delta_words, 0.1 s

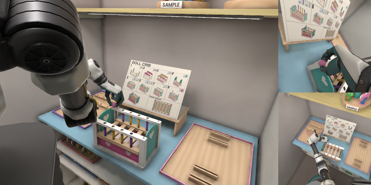R -116 421 812, 0 100 0, 99 0 12, 18, tips 14 29 124, 24 62 126, 6 62 125, -10 42 56, -22 41 51. Base. Camera 601, 1 40 92, 100 -3 0

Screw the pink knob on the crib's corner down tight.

R left 1 up 1 away 1 ccw 2 close 14t500499500i500501500m500501500r500499500l501499501 B500500500
